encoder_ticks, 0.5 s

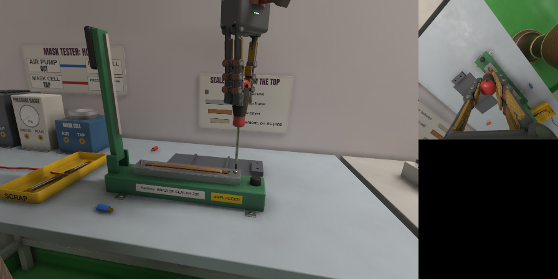R joints 44 10 27 86 0 56 -83, 451 -400 254, 1 0 -100, -63 78 -1, 31. Torso joints 268. Base. Camera -34 -313 296, 96 -4 -29, -4 -100 3
2545,2156,2360,3028,2051,2689,1108,31,268,0,0,2048

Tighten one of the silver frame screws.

2545,2154,2363,3033,2053,2682,448,0,268,0,0,2048
